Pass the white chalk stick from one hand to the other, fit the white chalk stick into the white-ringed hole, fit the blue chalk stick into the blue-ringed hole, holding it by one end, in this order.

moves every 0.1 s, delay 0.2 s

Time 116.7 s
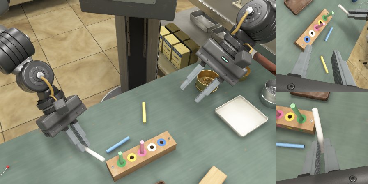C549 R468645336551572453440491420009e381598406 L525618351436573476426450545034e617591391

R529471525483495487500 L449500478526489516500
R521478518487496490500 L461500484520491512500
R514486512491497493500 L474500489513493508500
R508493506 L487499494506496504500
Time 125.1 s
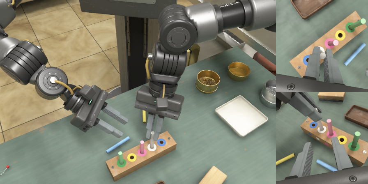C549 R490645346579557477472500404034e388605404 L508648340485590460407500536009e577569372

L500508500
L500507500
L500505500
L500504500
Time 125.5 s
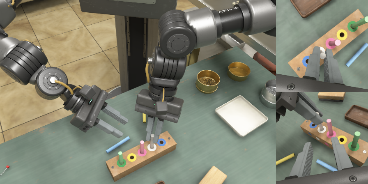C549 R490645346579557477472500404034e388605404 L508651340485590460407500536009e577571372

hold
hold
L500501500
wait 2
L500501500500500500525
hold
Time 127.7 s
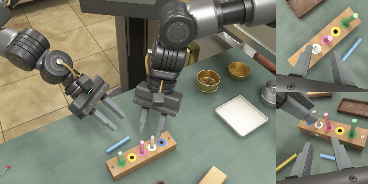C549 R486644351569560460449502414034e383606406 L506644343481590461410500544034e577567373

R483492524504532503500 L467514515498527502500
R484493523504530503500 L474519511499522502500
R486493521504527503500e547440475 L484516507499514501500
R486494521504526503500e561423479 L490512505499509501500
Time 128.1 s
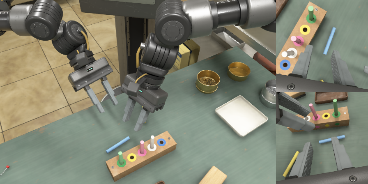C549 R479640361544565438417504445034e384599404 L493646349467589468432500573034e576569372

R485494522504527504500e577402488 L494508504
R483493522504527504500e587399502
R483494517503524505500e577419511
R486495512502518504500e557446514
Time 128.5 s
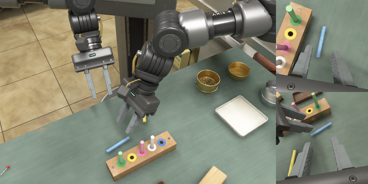C549 R473638369520569430403504476034e405572397 L489650351462588472440500580034e575574371

R491498507502511503500e533471510
Re514488505
hold
hold
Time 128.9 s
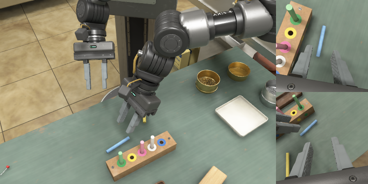C549 R469636374502571429400500498034e428548401 L489650351462588471440500580034e575574371

R500500500500500500500
hold
hold
L499508500
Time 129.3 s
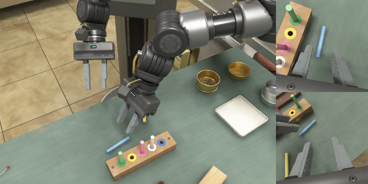C549 R469636374502571429400500498034e428548401 L489650351462588471440500580034e575574371

L499516500501500499500
L500528499
L500534498501500499500
L500534499
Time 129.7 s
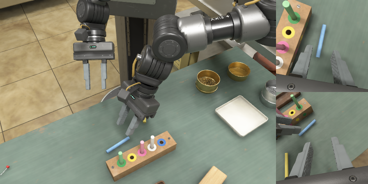C549 R469636374502571429400500498034e428548401 L489654351463589472440500580034e574576371

L500525500
L500516501
L500510501
hold
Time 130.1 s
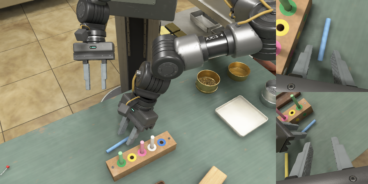C549 R469636374502571429400500498034e428548401 L489666351463589473440500580034e573585370

hold
hold
L500500500500500500474
hold
hold
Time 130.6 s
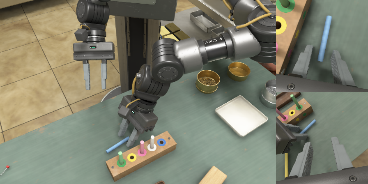C549 R469636374502571429400500498034e428548401 L489668351463589473440500580034e573587370

hold
hold
hold
hold
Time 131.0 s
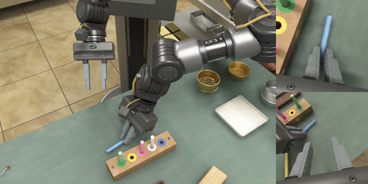C549 R469636374502571429400500498034e428548401 L489668351463589473440500580009e573587370

hold
L500495500
L500489500e498489499
L500478500
L500470501501499500500
L502462501505495501500
L504460500508490502500
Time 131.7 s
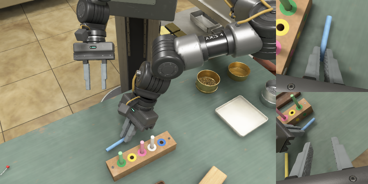C549 R469636374502571429400500498034e428548401 L489662351463589473440500580009e573581370

L507463499513485504500
L510469499517480505500
L512476499520476506500
L512480499522474506500
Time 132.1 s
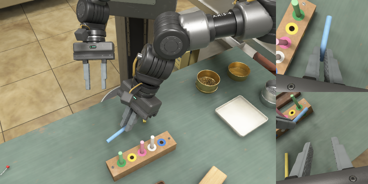C549 R469636374502571429400500498034e428548401 L491648351464591479429488569009e576573372

L512481499523473507500
L512482498523472507500e516496505
L512482498523472507500e515498505
L511482498523473506500
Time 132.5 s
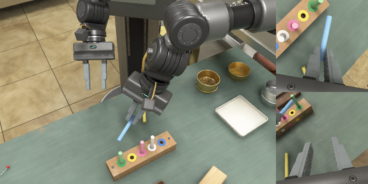C549 R469636374502571429400500498034e428548401 L496640350461592492412465534009e582571374

L511483499523473507500
L512486498523472507500
L512489498523472507500
L511492497523472507500
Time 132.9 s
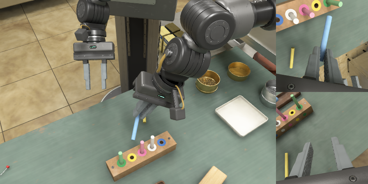C549 R469636374502571429400500498034e428548401 L500633349453588504412454487009e589573375

L511495497523473507500
L511497497523472507500
L511498497523472507500
L511498496523472507500
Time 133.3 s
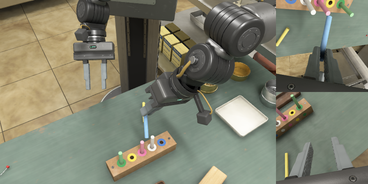C549 R469636374502571429400500498034e428548401 L505630348442581511430458443009e596579378

L511498496523473507500
L511498495523473507500
L510502496521475507500
L509505496518477506500
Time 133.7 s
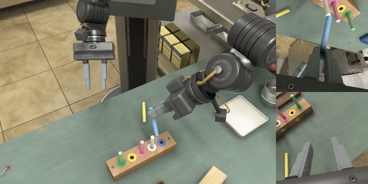C549 R469636374502571429400500498034e428548401 L509629347431571511461476411009e604587382

L507513497515482505500e515517510
L505518497511487503500e510513508
L503523499506493502500
L501523499502497501500
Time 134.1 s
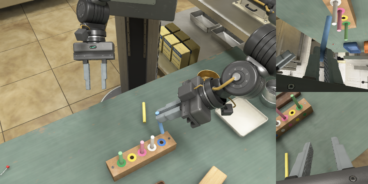C549 R469636374502571429400500498034e428548401 L512632345423564506489496401009e610594386

L500519500
L500514500
hold
L500503500
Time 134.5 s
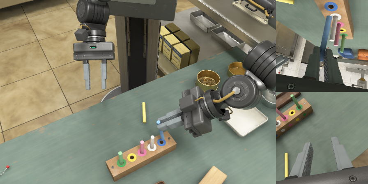C549 R469636374502571429400500498034e428548401 L513640345422563505494500400009e611597387

hold
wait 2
L499502500
L499504500
L499506500
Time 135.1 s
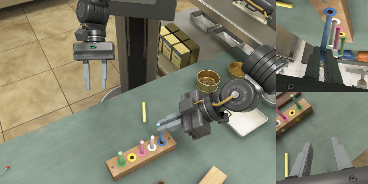C549 R469636374502571429400500498034e428548401 L513642345422563505494500400009e611598387

L500506500
L500505501
L500504501
L499502500
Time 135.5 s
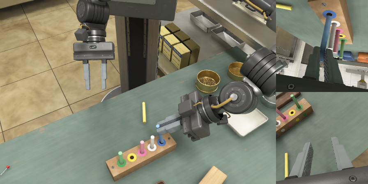C549 R469636374502571429400500498034e428548401 L513644345422563505494500400009e610599387

L498501500
L499501500500500501500
L501501500500500504500
L504501500501500508500
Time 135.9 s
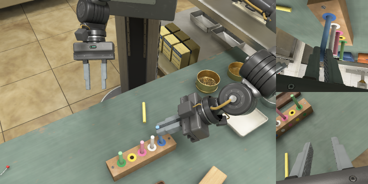C549 R469636374502571429400500498034e428548401 L512645345422563505494500400009e610600387

L506500500501500511500
L507500500501500513500
L507501500500500512500
L505501500500500508500
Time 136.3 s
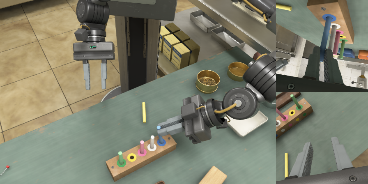C549 R469636374502571429400500498034e428548401 L514645345416554505494500400009e614604391

L503500500500500504500
hold
hold
hold
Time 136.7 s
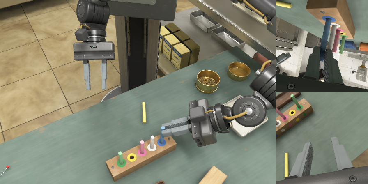C549 R469636374502571429400500498034e428548401 L516646345411546506493500400009e616607393

L499502500
L499504500
L499506500
L500507500
L500508500
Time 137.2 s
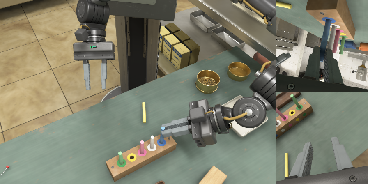C549 R469636374502571429400500498034e428548401 L515647345411546506494500400009e615607393

L500508500
L500506500
L500505500
hold
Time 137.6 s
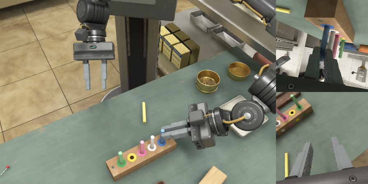C549 R469636374502571429400500498034e428548401 L515649345411546506493500400009e615608393

L500502501
hold
hold
L500501500501500500525
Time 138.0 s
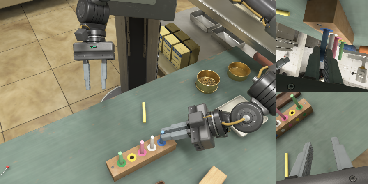C549 R469636374502571429400500498034e428548401 L515651345411545506494500400009e615609393

hold
hold
hold
hold
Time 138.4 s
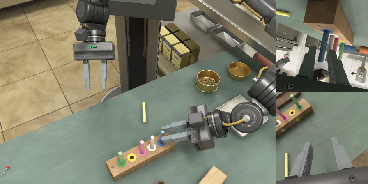C549 R469636374502571429400500498034e428548401 L516651345411545506494500400029e615609393

hold
hold
hold
L503495500
L507489500
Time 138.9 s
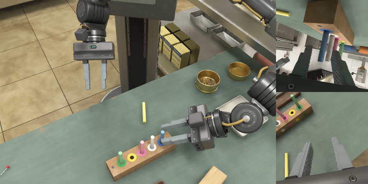C549 R469636374502571429400500498034e428548401 L516651345411545506494501400034e615609393

L517477499
L527467499
L536460498
L538458498
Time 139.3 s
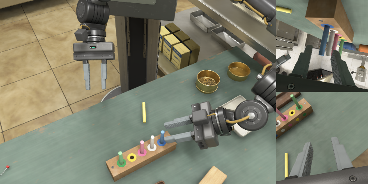C549 R469636374502571429400500498034e428548401 L518647344411545506494501400034e617607394

L532466498
L522476499
L511488500
hold
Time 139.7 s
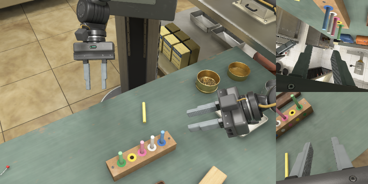C549 R469636374502571429400500498034e428548401 L532632344411545506494500400034e624598398

hold
L500500500
hold
hold
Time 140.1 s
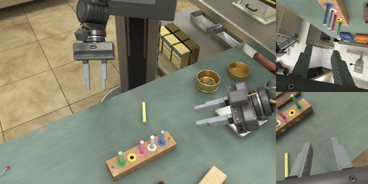C549 R469636374502571429400500498034e428548401 L535629343411545506494500400034e625597399

hold
hold
hold
hold
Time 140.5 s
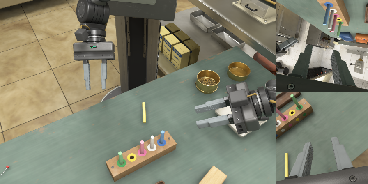C549 R469636374502571429400500498034e428548401 L535629343411545506494500400034e625597399

hold
hold
hold
hold
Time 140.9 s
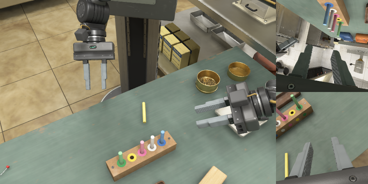C549 R469636374502571429400500498034e428548401 L535629343411545506494500400034e625597399

done
